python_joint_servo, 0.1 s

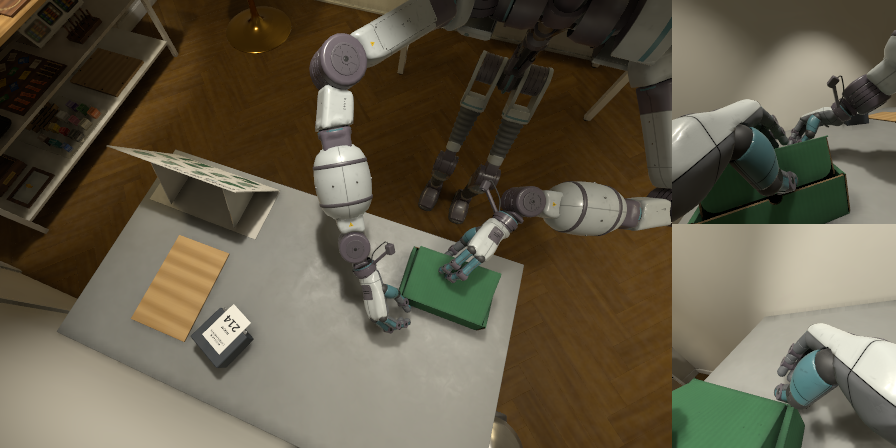R joints 120 34 -130 74 17 15 141, 899 -89 911, -9 74 -67, 99 12 0, 14, tips 21 41 153, 29 76 154, 6 76 154. L joints 72 40 -68 120 -6 -55 92, 732 -29 972, 50 -46 -73, -83 -3 -55, 52, tips 21 -21 153, 30 -92 154, 6 -95 155. Torso joints 464. Base. Camera 1071 -173 1893, -33 -19 -93, -40 92 -5
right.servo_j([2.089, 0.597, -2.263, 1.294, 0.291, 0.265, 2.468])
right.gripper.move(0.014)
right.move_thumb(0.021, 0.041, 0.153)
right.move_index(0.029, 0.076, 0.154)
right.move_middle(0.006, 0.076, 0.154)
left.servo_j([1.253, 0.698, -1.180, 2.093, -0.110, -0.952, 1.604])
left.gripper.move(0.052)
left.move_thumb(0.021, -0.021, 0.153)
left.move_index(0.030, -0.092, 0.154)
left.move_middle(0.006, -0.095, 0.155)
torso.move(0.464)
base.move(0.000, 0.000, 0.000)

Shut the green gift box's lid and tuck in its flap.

right.servo_j([2.118, 0.604, -2.281, 1.300, 0.293, 0.276, 2.481])
right.gripper.move(0.018)
right.move_thumb(0.021, 0.037, 0.154)
right.move_middle(0.005, 0.076, 0.154)
left.servo_j([1.326, 0.674, -1.196, 2.105, 0.110, -1.106, 1.529])
left.gripper.move(0.043)
left.move_thumb(0.022, -0.028, 0.152)
left.move_index(0.030, -0.090, 0.154)
left.move_middle(0.006, -0.091, 0.154)
